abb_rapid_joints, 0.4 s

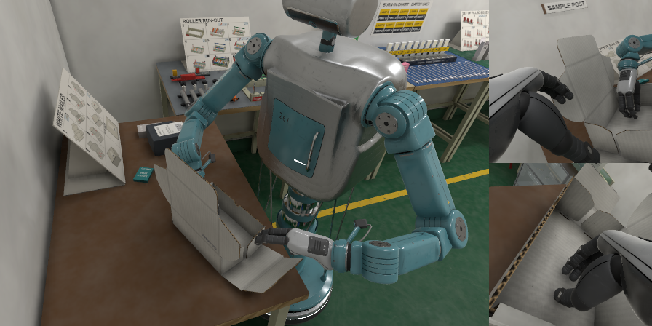R joints 41 25 -52 100 61 -69 -33, 420 -38 21, 1 0 -100, 12 99 0, 23, tips 15 28 124, 21 66 125, 4 66 125. L joints -2 41 10 117 101 -59 -32, 405 222 166, 9 -65 -75, -68 51 -52, 84, tips 15 4 124, 21 -93 125, 4 -97 125. Torso joints 313. Base. Camera 789 501 766, -53 -58 -62, -77 64 7
T_ROB_R: MoveAbsJ [40.6,25.4,-51.9,99.5,61.1,-68.8,-33.2], vmax, fine, tool0;
T_ROB_R: g_MoveTo 23.3;
T_ROB_R: Set_thumb [14.5,27.6,124.1];
T_ROB_R: Set_index [21.1,65.9,125.4];
T_ROB_R: Set_middle [3.9,65.9,125.2];
T_ROB_L: MoveAbsJ [-1.7,41.0,10.3,117.2,101.3,-59.4,-31.5], vmax, fine, tool0;
T_ROB_L: g_MoveTo 84.2;
T_ROB_L: Set_thumb [15.0,4.3,124.3];
T_ROB_L: Set_index [21.5,-92.8,125.2];
T_ROB_L: Set_middle [4.2,-97.1,125.2];
Set_torso [312.6];
Set_base [0.0,0.0,0.0];

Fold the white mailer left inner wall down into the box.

T_ROB_R: MoveAbsJ [39.9,25.3,-52.2,97.7,61.0,-67.4,-34.8], vmax, fine, tool0;
T_ROB_R: g_MoveTo 23.0;
T_ROB_R: Set_thumb [14.6,27.9,124.0];
T_ROB_R: Set_index [21.0,65.5,125.1];
T_ROB_R: Set_middle [3.9,65.5,124.4];
T_ROB_L: MoveAbsJ [-3.9,42.1,15.7,109.5,107.4,-67.0,-46.8], vmax, fine, tool0;
T_ROB_L: g_MoveTo 60.1;
T_ROB_L: Set_thumb [15.2,-9.6,124.4];
T_ROB_L: Set_index [21.4,-82.6,125.4];
T_ROB_L: Set_middle [4.2,-85.4,125.2];
Set_base [-0.1,0.0,0.0];
